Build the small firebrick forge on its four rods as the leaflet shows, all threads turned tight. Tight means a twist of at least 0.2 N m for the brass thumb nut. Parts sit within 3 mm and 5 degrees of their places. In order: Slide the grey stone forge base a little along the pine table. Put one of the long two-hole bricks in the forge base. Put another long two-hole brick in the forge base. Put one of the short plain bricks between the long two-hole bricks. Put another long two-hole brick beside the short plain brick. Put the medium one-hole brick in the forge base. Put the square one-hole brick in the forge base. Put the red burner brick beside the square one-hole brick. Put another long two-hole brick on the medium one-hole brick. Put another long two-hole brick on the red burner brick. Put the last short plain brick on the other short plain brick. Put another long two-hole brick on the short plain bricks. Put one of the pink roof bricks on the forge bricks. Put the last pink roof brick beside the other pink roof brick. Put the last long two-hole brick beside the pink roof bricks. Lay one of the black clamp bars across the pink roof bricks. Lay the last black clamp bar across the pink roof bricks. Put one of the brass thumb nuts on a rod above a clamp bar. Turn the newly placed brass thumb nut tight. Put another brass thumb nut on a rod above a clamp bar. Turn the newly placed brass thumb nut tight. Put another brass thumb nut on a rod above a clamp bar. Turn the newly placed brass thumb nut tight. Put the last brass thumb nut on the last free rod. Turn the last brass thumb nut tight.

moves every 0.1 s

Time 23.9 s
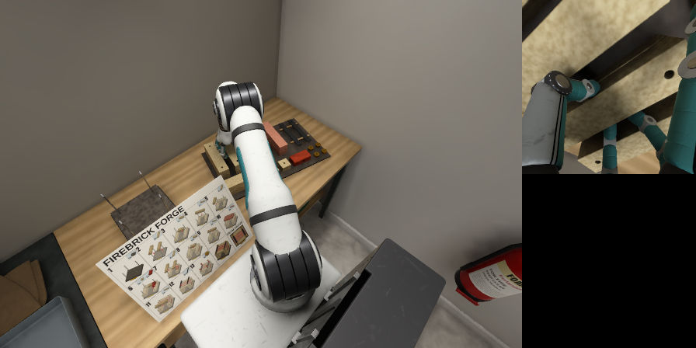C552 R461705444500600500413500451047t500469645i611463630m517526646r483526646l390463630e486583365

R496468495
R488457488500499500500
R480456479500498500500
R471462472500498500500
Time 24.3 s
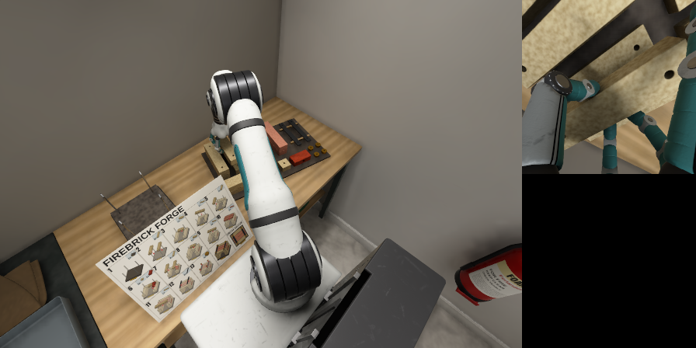C552 R457690440500600500413500450047t500469645i611463630m517526646r483526646l390463630e485571359

R466473467500497500500
R462481464500497500500
R461483463500497500500
R461484462499497500500
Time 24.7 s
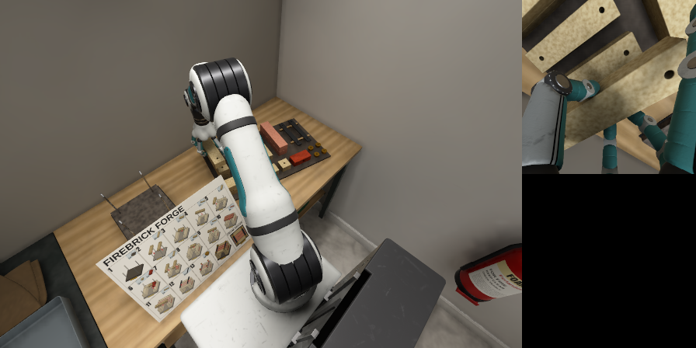C552 R441681425500600501415500447047t500469645i611463630m517526646r483526646l390463630e479561349

R462484462499497500500
R462484463500497500500
R462484463500497500500
R462485463499497501500
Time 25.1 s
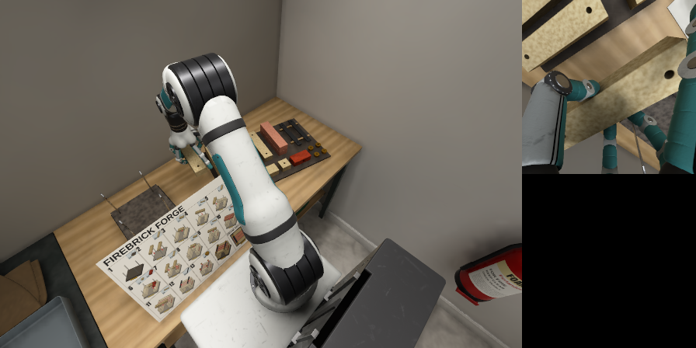C552 R424675410501600500418501443047t500469645i611463630m517526646r483526646l390463630e473556340

R462485463499497501500
R462485463500497500500
R461484463500497500500
R462484463500497500500
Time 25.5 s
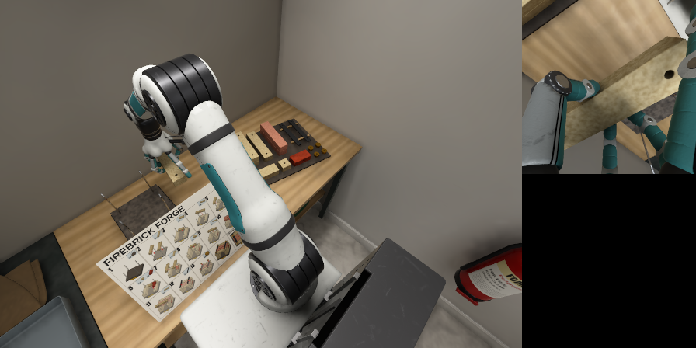C552 R407669394501600500420501439047t500469645i611463630m517526646r483526646l390463630e467552331

R462484464500497501500
R462484464499497501500
R462484463499496500500
R462484463500496500500
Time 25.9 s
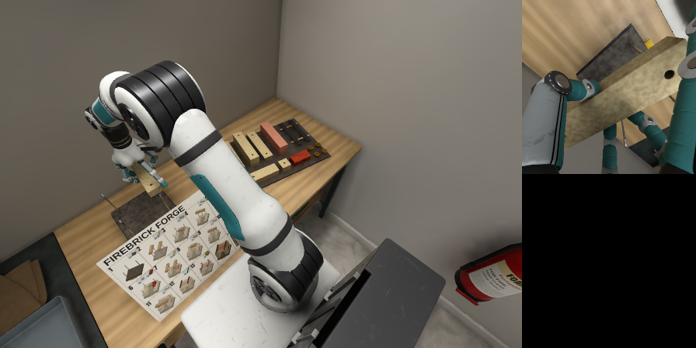C552 R390663378500600500423500436047t500469645i611463630m517526646r483526646l390463630e462552324

R463484463500497501500
R463485464500497501500
R463489464500497500500
R465503467499497500500
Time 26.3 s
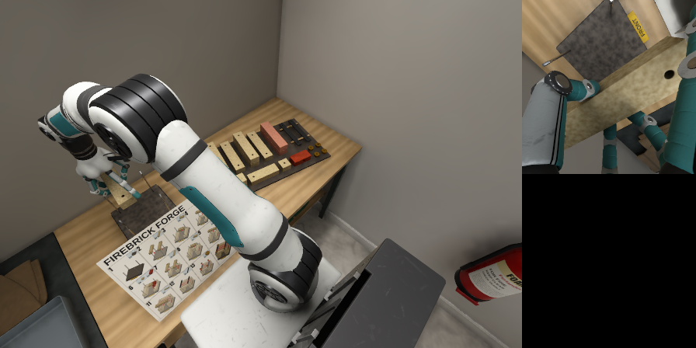C552 R373657363500600501427501432047t500469645i611463630m517526646r483526646l390463630e455553317

R470519471
R482527482500499501500
R494526492500499501500
R501515499
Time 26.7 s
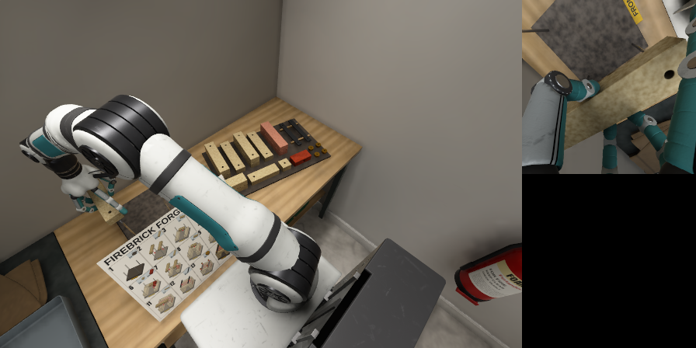C552 R365668354500600500428500430047t500469645i611463630m517526646r483526646l390463630e448560316

hold
hold
hold
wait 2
R502498501
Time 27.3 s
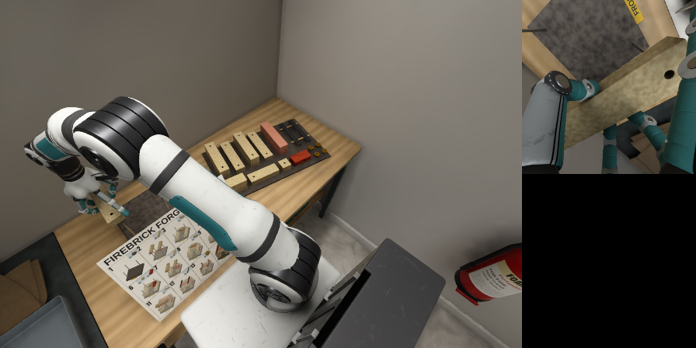C552 R364669354500600500428500430047t500469645i611463630m517526646r483526646l390463630e448560316

R503499501
hold
hold
hold
R503501499
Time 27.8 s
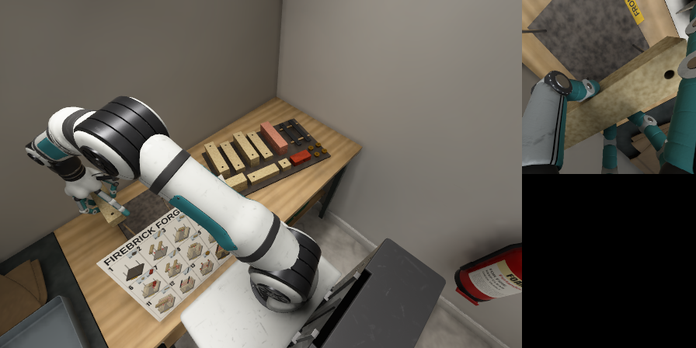C552 R365669355500600500428500430047t500469645i611463630m517526646r483526646l390463630e448560316

R504505498500499500500
R504507498
R502507499
R501504500
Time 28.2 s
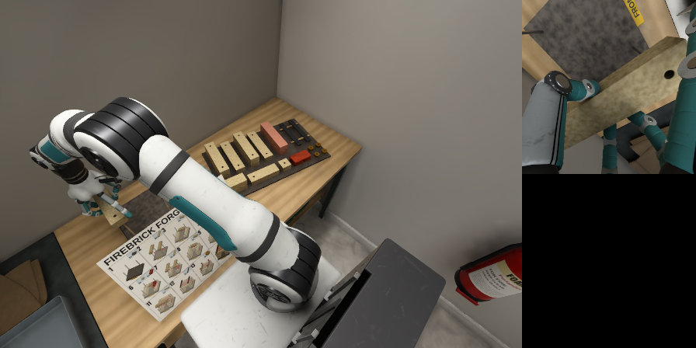C552 R365673354500600500429500430047t500469645i611463630m517526646r483526646l390463630e447561316

hold
hold
hold
R502509500
R502522500
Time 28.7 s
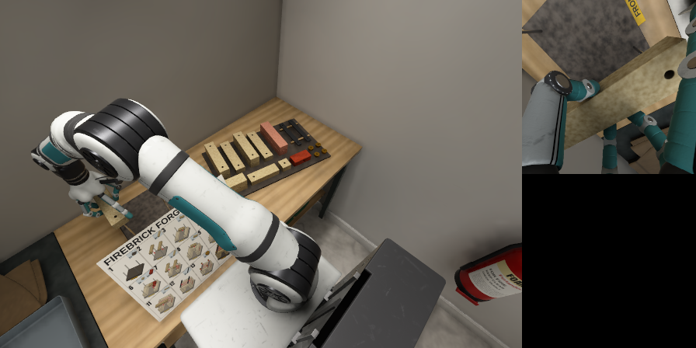C552 R365675354500600500429500430047t500469645i611463630m517526646r483526646l390463630e446562317

R502532500
R501535500
R501537500
R502537499
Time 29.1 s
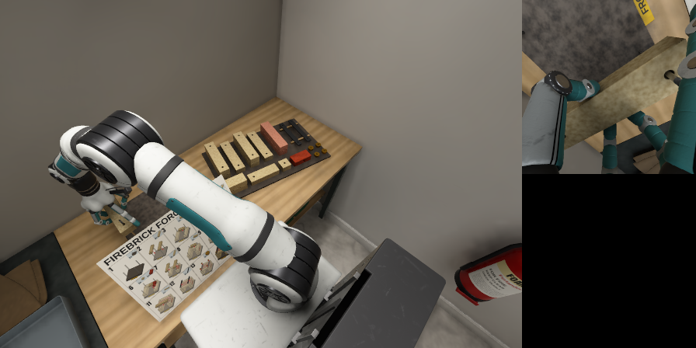C552 R365688354500600500429500430047t500469645i611463630m517526646r483526646l390463630e442570319

R502537499
R502536500
R501531500
R501523500
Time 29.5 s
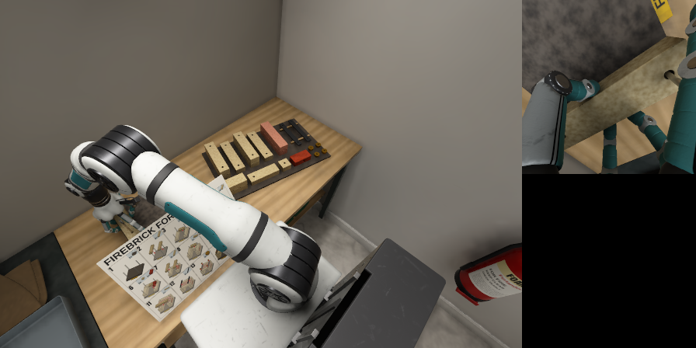C552 R366706354500600500429500430047t500469645i611463630m517526646r483526646l390463630e438579321

R502512500
R502502500
hold
hold
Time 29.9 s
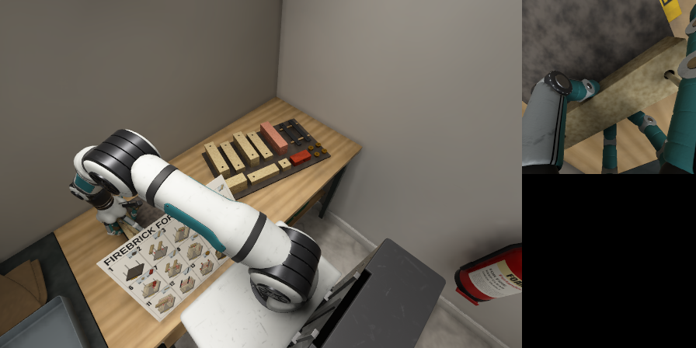C552 R366709354500600500429500430046t500469645i611463630m517526646r483526645l390463630e437581321

R501499500t500524488m490481490r510480490l500500501
Rt500508497m496493498r504493498
Rt500499500m500500501r500500501l501500500
Rm500501500r500501500l501500500
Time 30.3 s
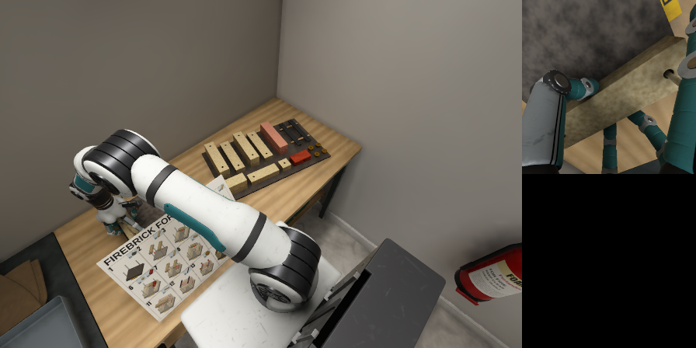C552 R365709354500600500429500430049t500467646i611463630m518527646r482527646l389463631e437581321

Rt500500499m501501499r500501499
Rm501501499r499501499l499500499
Rt500500499
Rm501501500r499501500
hold
Rr499500500
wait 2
R501484500
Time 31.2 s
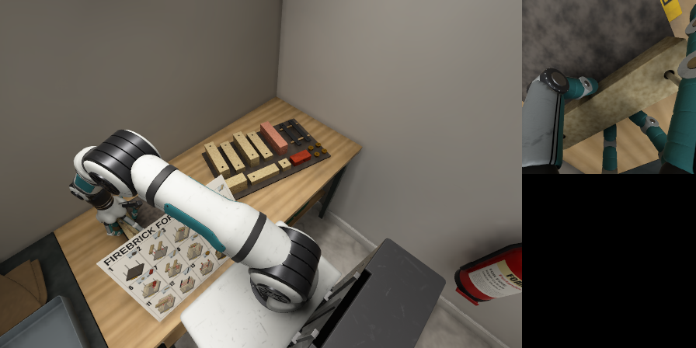C552 R365710354500600500429500430053t500465645i611463630m519529646r481529646l390463630e437581321

R502468500
R503454501
R506450504t500499501i501500499m501500501r499501501l499500500
R513451513500501500500m502501501r498501501l498500499
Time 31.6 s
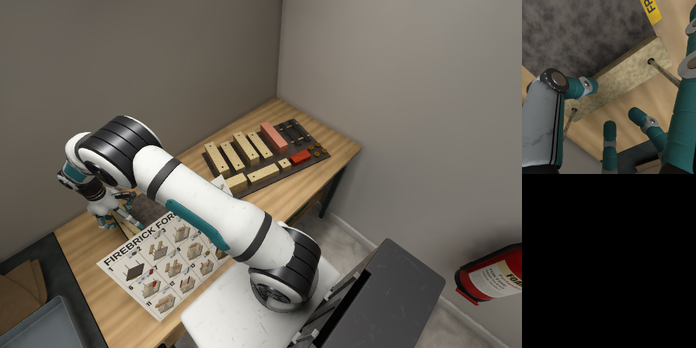C552 R366695354500600500429500430053t500465645i611463630m519529646r481528646l390463630e442570319

R523459522500502500500t500498502
R531474531500503500500t500499501i501500499
R536488536500504499500m501500500r499501500
R539498539500504499500
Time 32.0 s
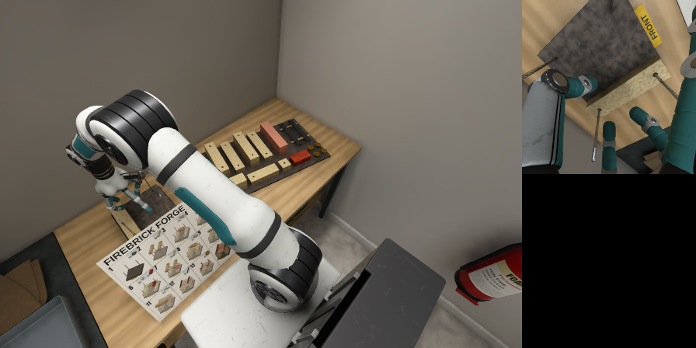C552 R378681367500600500426500433056t500464647i612463629m521530647r479529647l388463629e451561323

R539502539500504500500t500499500
R539503539500504500500
R539502539500504500500
R540503539500503500500
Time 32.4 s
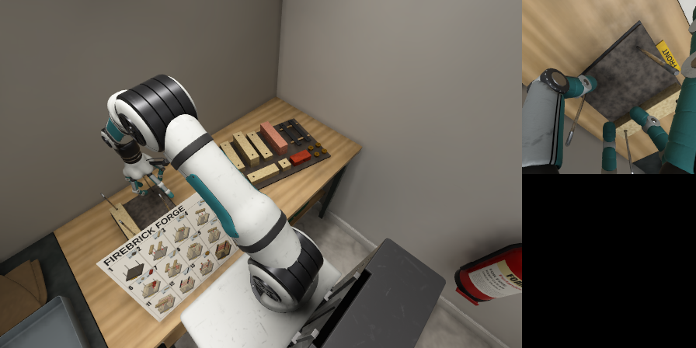C552 R394682384500600500422500437058t500463647i612463629m521529647r479530647l388463629e458559331

R540503539500503500500
R539503539500504499500
R539503539501504499500
R539503539501504500500
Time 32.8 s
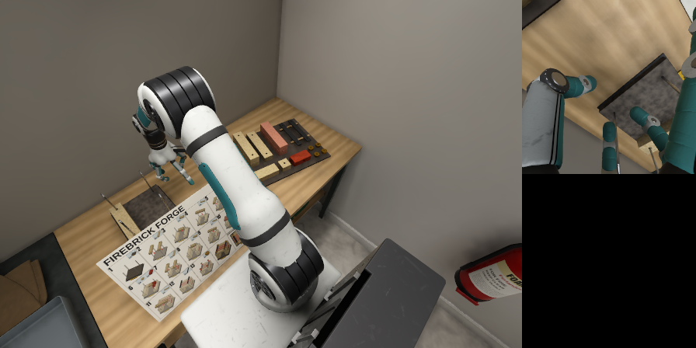C552 R408684398500600499419500441058t500463647i612463629m521529647r479530647l388463629e464561339

R539503538500504500500
R539503538500504500500
R539503538501503500500
R539502539501503500500
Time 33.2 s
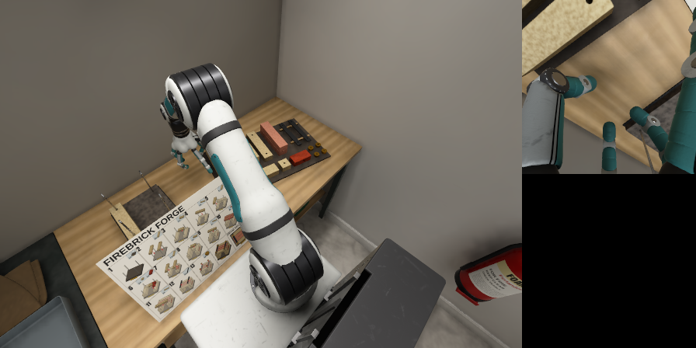C552 R427686417500600500416500446058t500463647i612463629m521529647r479530647l388463629e472563347

R538504539500504500500
R537509537500504500500
R534514533500503500500
R523520522501502500500
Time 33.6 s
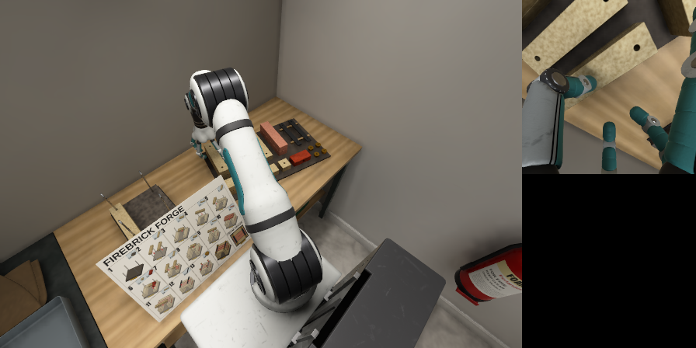C552 R442690432500600499413499450058t500463647i612463629m521529647r479530647l388463629e478571356

R511523510
R503515502
hold
R501499499
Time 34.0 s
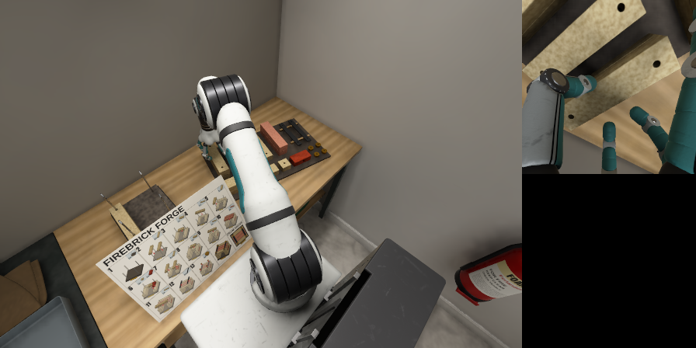C552 R445696435500600500413500451058t500463647i612463629m521529647r479530647l388463629e479575359

hold
hold
R500499499
R499499498
R499499498
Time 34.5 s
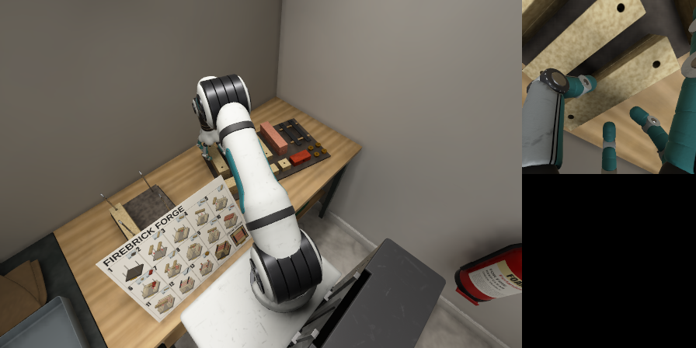C552 R445696435500600500413500451058t500463647i612463629m521529647r479530647l388463629e479575359

hold
hold
R501509499
R501518499
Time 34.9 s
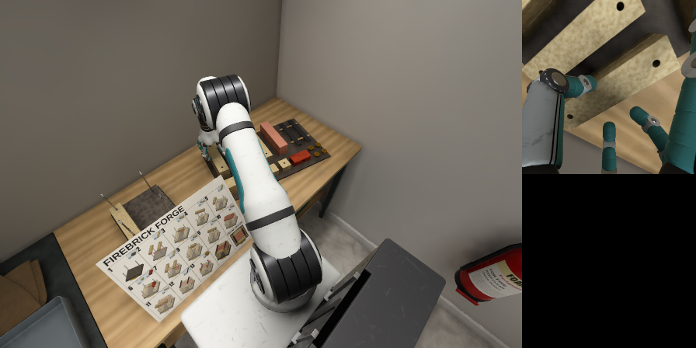C552 R445697435500600500413500451058t500463647i612463629m521529647r479530647l388463629e478576359

R501521499
R500516500
R501509499
hold
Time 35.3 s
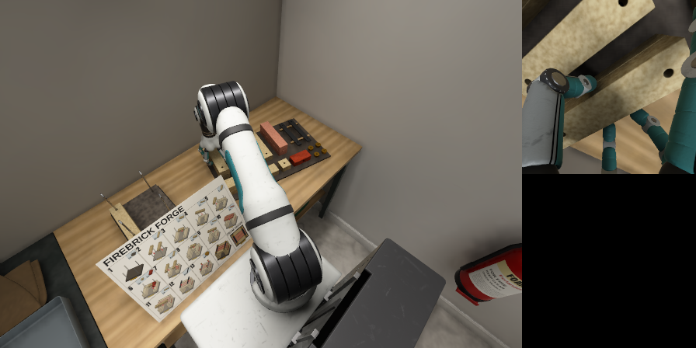C552 R445705435500600500413500451058t500463647i612463629m521529647r479530647l388463629e478580361

R501499499
hold
Rt500502500m499499500r501499500
Rt500505500m497496500r503496500
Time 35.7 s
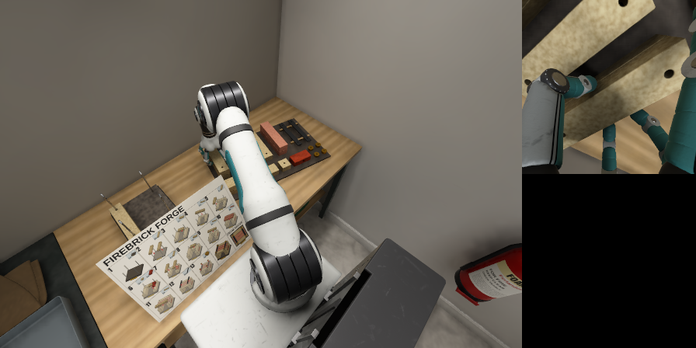C552 R445705435500600500413500451056t500464647i612463629m521529647r479530646l388463629e478580361

Rt500505500
Rt500505500m497496500r502496500
Rt500501500m500499500r500499500
Rt500514494i498501502m493490495r506491495l502501502
Rt500526487i496502504m487481490r513482490l506502505
Rt500532481i494503505m483476485r517476486
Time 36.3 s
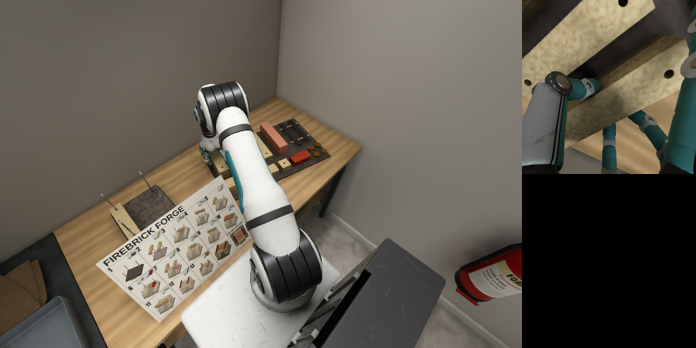C552 R445705435500600500413500451048t500468646i611463630m518527646r482526646l390464631e477580361

Rt500532481i494502505m484475485r516476486l506502505
Rt500532481i494502505l506502505
Ri494502505m484475485r515476486l506503505
Ri494502504l506503504
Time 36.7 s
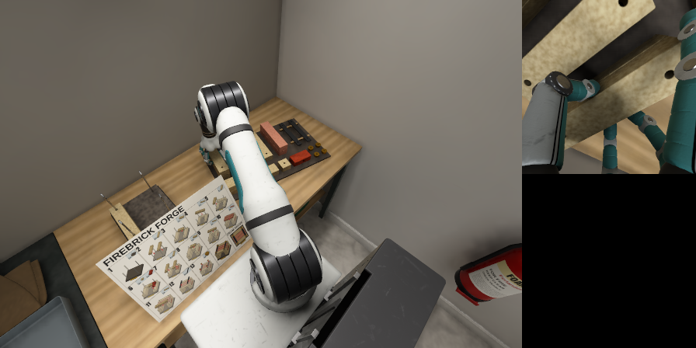C552 R445705435500600500413500451047t500469646i604466636m517526646r483526646l397466637e478580361

Ri494502504r514475486l506502504
Ri494502504m485474485l506502504
Ri494503504l506503504
Ri494503504l506503504
R501497499i494503504m485474484l506503504
hold
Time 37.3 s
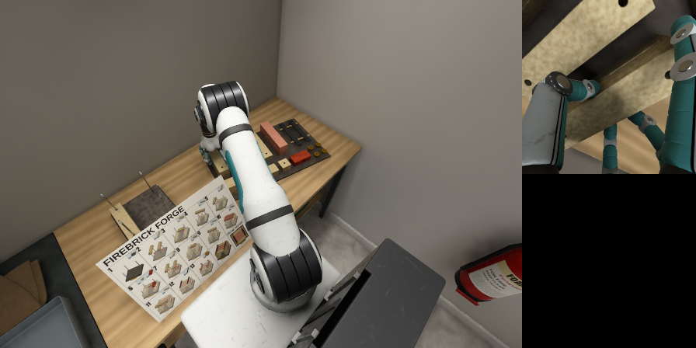C552 R445705435500600500413500451047t500469646i598467640m517526646r483527646l402467640e478580361

Ri494503504l506504504
hold
Ri494504504r513474485
Ri513496490l488496490
Ri515496489l485495489
Ri516496487m486473484l484495487
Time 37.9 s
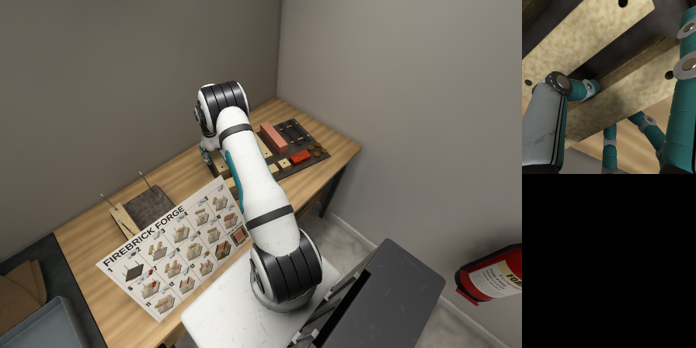C552 R445705435500600500413500451047t500469646i608463633m517526646r483526646l392463633e478580361

Ri511497490l487497489
Ri503499497r514475485l497499497
Ri499500501l502501501
Ri497501503l504501504
hold
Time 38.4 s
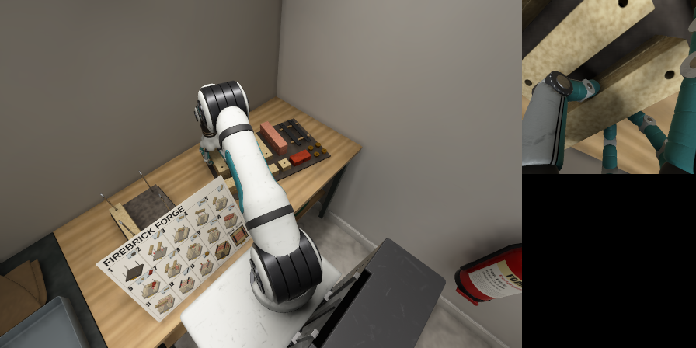C552 R445705435500600500413500451047t500469646i612462629m517526646r483526646l388462629e478580361

hold
hold
R496487494
R489476488500499500500
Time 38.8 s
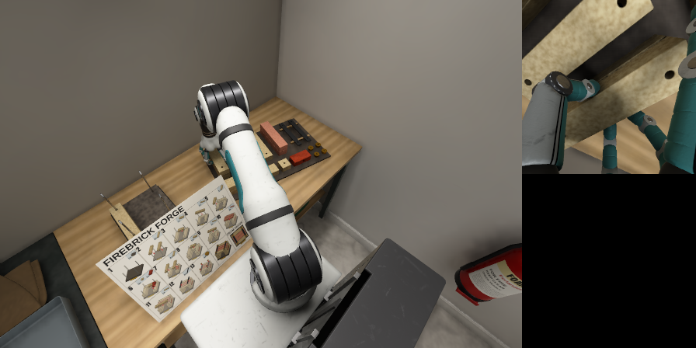C552 R445705435500600500413500451047t500469646i612463630m517526646r483526646l389462630e477579360

R479470478500497500500
R472472469500495499500
R468472465500495500500
R467472465500495500500
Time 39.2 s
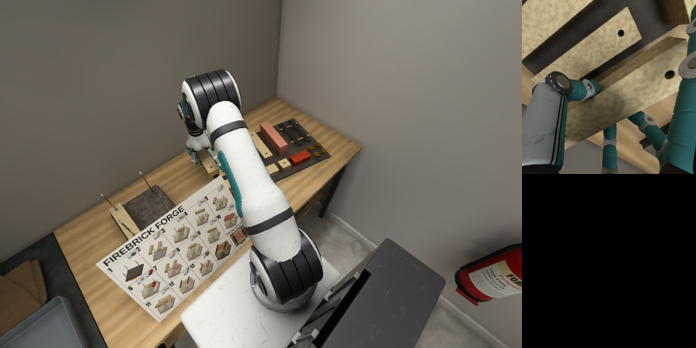C552 R433692423500600500416500446047t500469646i612463630m517526646r483526646l389462630e474568352

R468473465500495500500
R468473465500496500500
R469473465499496500500
R469473466499495500500
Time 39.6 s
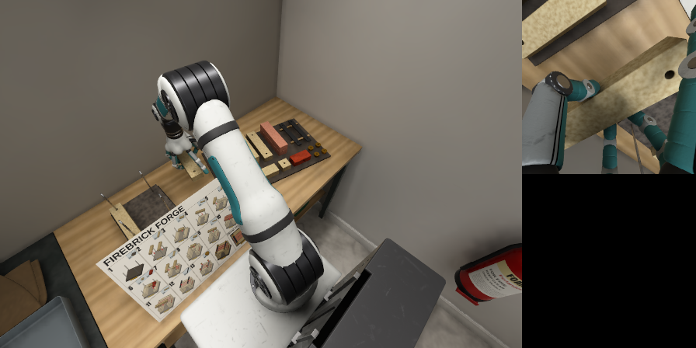C552 R421682410500600501419501442047t500469646i612463630m517526646r483526646l389462630e469559341

R468473466499495500500
R468473466500495500500
R468473466500495501500
R469474465500495501500
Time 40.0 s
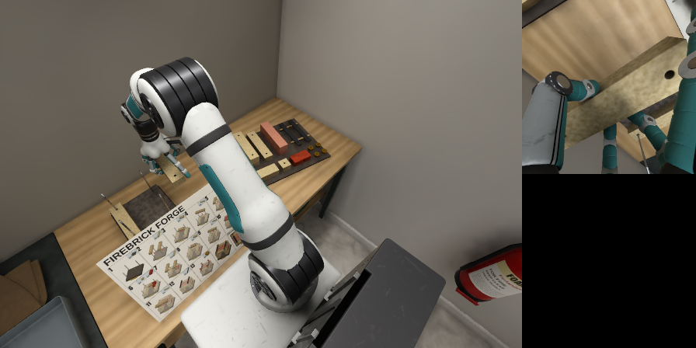C552 R407671396500600501424501436047t500469646i612463630m517526646r483526646l389462630e466554332

R469478465499495500500
R470486467499496500500
R479501477500497500500
R490514489
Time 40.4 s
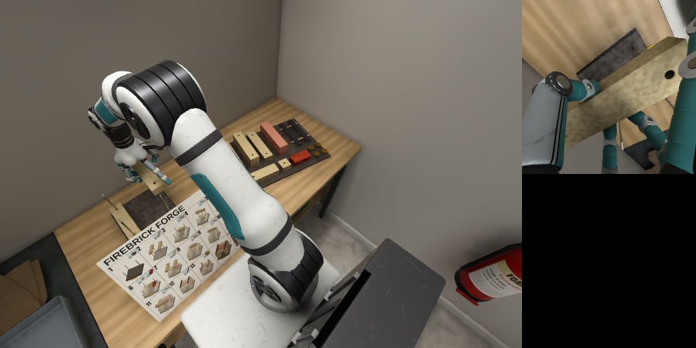C552 R393665381501600501428501430047t500469646i612463630m517526646r483526646l389462630e462552326

R499514497
hold
hold
hold
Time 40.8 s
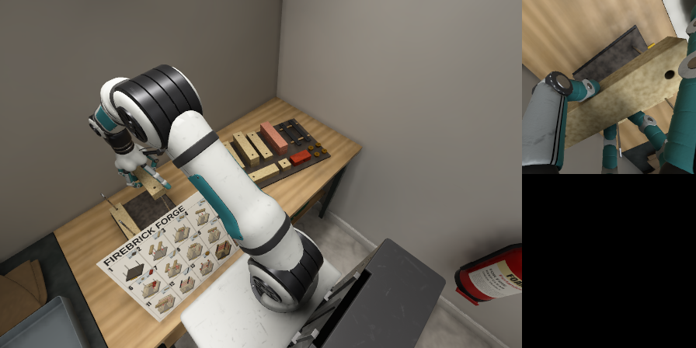C552 R392669380501600500428501430047t500469646i612463630m517526646r483526646l389462630e461554326

R501498500
hold
R501499500
R502499501
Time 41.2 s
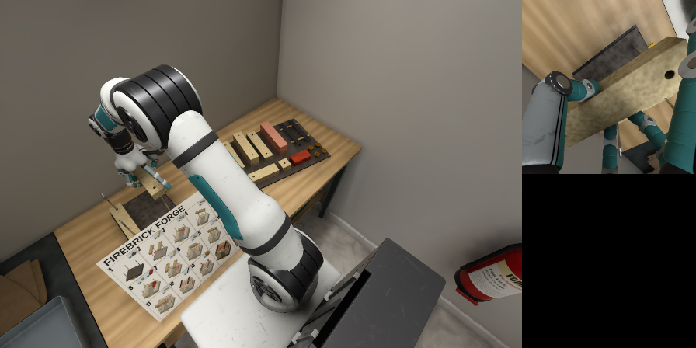C552 R392669380500600500428501430047t500469646i612463630m517526646r483526646l389462630e461554326

hold
hold
hold
R501502499500499500500
R501506499
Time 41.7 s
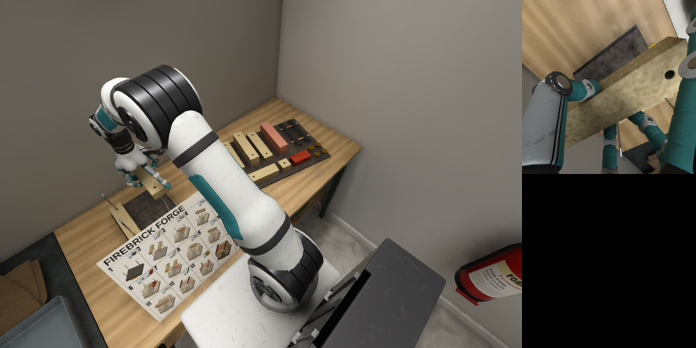C552 R392670380500600500429501430047t500469646i612463630m517526646r483526646l389462630e460554326

R502508500
R502507500
R502504500
hold
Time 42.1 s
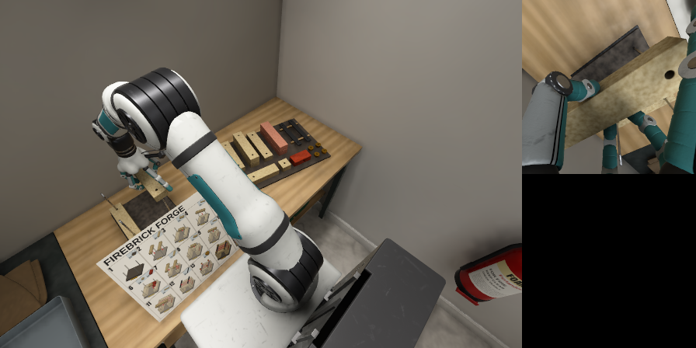C552 R392673380501600500429501430047t500469646i612463630m517526646r483526646l389462630e459555327

hold
hold
hold
R501510500
R501522500
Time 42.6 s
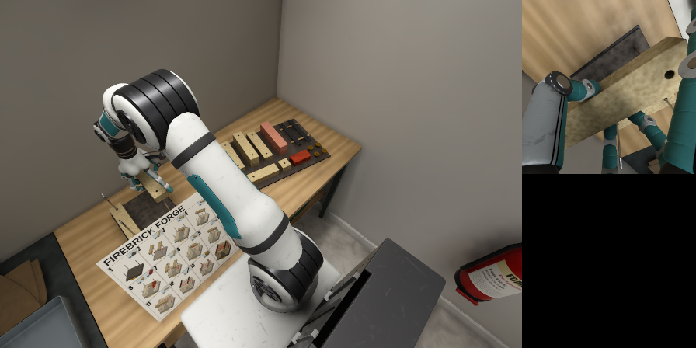C552 R392677380501600500429501430047t500469646i612463630m517526646r483526646l389462630e459556327

R502532500
R502535500
R502537500500500501500
R501537500
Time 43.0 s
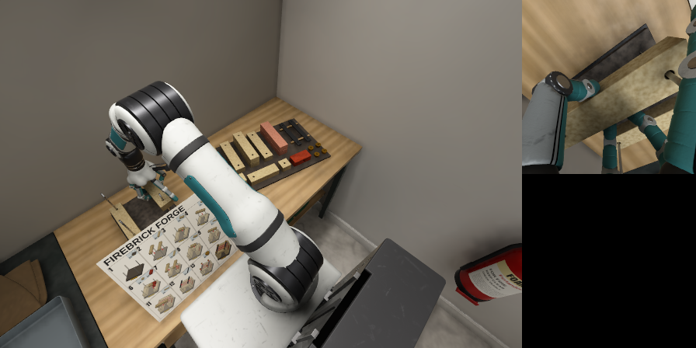C552 R392690380500600500429500430047t500469646i612463630m517526646r483526646l389462630e454563331

R501537500
R501536500
R502531499
R502523500
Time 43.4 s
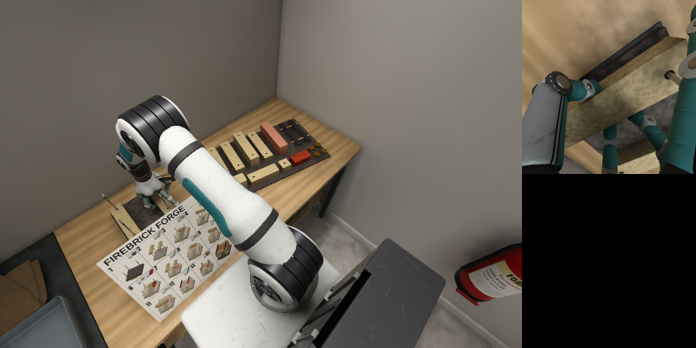C552 R392708380500600500429500430047t500469646i612463630m517526646r483526646l389462630e450572335

R502512500
hold
hold
R501500499t500525487m489480489r511481490
Rt500509496m496493497r504493497
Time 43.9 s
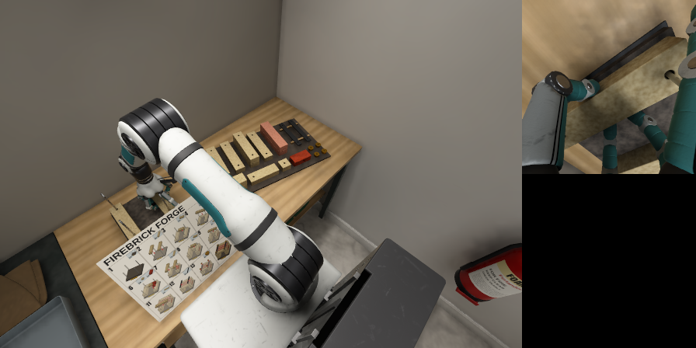C552 R392710380500600500429500430047t500468646i612463630m517526646r483526645l389462630e449575336

Rt500499500m500500501r500500501
Rm500501500r500501500
Rm501501500r499501500
Rt500500499
Rt500499500m502501500r498501500
Rm502501500r498501500
Rt500499500
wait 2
Ri501500500m501501500l499500499
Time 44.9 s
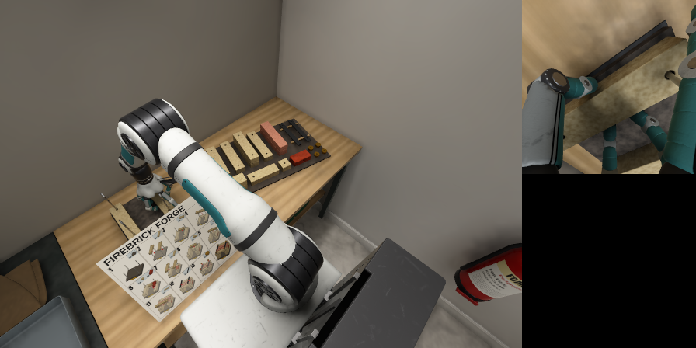C552 R392710380500600500429500430054t500464646i612463630m520529646r480529646l389462630e449575335

Rt500499500r499501500l499501499
R502496501m501501500r498501500
R505485503500503500500t500499501i500501500r498501501l499501499
R510475507500507500500i502500498l499500499
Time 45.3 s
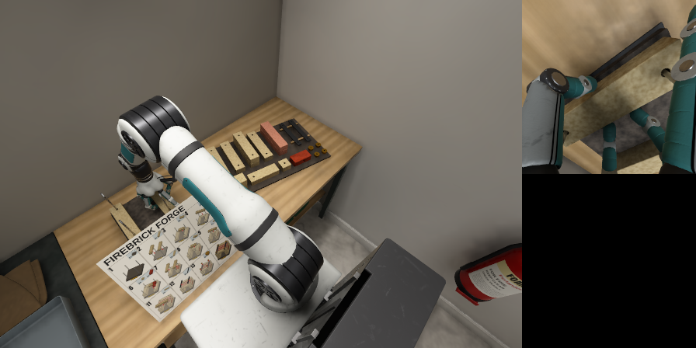C552 R393706381500600500427500432058t500463646i611464631m521530646r479531647l388463630e450573335

R522475517500516500500m501500500
R534482527500525500500
R541489533500530500500
R543493533500532500500
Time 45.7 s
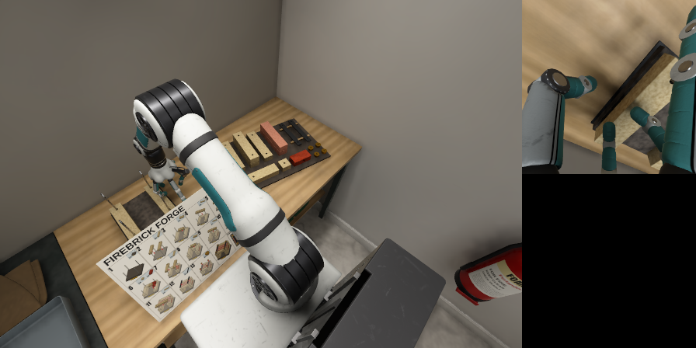C552 R405700391500600500409500457058t500463647i610464631m522530646r478530647l388463629e458567339

R544494530500533500500
R546495527500533500500
R548495521500533500500
R549494516500533500500
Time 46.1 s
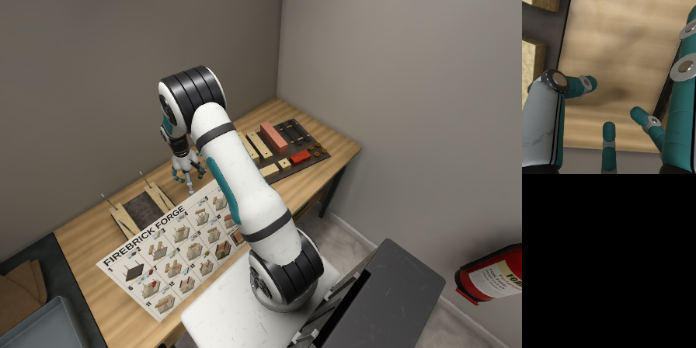C552 R426698403499600500401499512058t500463647i610464631m522530646r478530647l388463629e468563344

R550495510500533499500
R551495505500533499500
R553495499500533500500
R554494495500533500500
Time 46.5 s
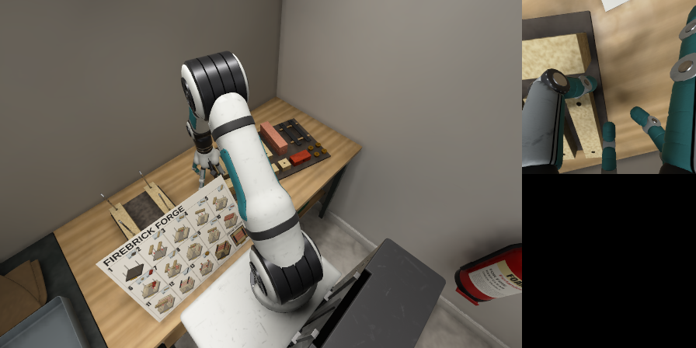C552 R448696404499600500418499558058t500463647i610464631m522530646r478530647l388463629e478557345

R554495493500532499500
R550496492500530499500
R539501493500524499500
R527505496500516500500
